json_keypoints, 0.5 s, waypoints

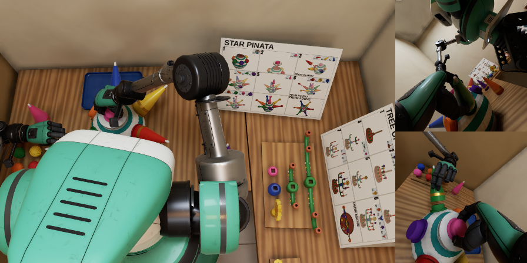R 404 122 210, 2 0 -100, 35 94 1, 40, tips 15 18 124, 24 73 125, 6 74 125, -10 42 56, -22 42 51. L 323 264 166, 8 -82 -57, 23 57 -79, 38, tips 15 -18 125, 24 -70 125, 6 -73 125, -10 -43 55, -22 -42 51. Base. Camera -131 -160 1312, 38 0 -92, -2 -100 0
{"right": {"points": [402.6, 121.9, 329.5, 394.1, 94.2, 209.2, 414.8, 150.5, 209.8], "thumb": [15.1, 18.4, 124.2], "index": [23.8, 73.2, 125.3], "middle": [6.3, 73.6, 124.8], "ring": [-10.1, 42.2, 56.0], "little": [-22.0, 42.1, 50.8]}, "left": {"points": [313.2, 362.4, 233.9, 329.7, 280.7, 142.8, 316.2, 247.5, 188.8], "thumb": [14.9, -18.2, 124.5], "index": [23.8, -70.4, 125.2], "middle": [5.7, -72.5, 125.1], "ring": [-10.1, -43.4, 55.4], "little": [-22.1, -41.8, 50.6]}, "base": [0.0, 0.0, 0.000]}

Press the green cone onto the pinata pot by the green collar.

{"right": {"points": [402.9, 120.7, 324.7, 396.3, 100.4, 204.4, 412.2, 143.5, 205.0], "thumb": [17.9, 45.4, 117.2], "index": [22.6, 59.1, 122.6], "middle": [5.5, 61.7, 121.9], "ring": [-10.2, 42.4, 55.9], "little": [-21.5, 41.7, 51.1]}, "left": {"points": [317.5, 345.3, 223.2, 332.7, 259.2, 138.2, 322.7, 234.4, 172.8], "thumb": [16.6, -45.2, 118.1], "index": [22.1, -56.9, 121.6], "middle": [5.3, -59.8, 121.1], "ring": [-10.2, -43.7, 55.3], "little": [-21.4, -41.8, 51.4]}}
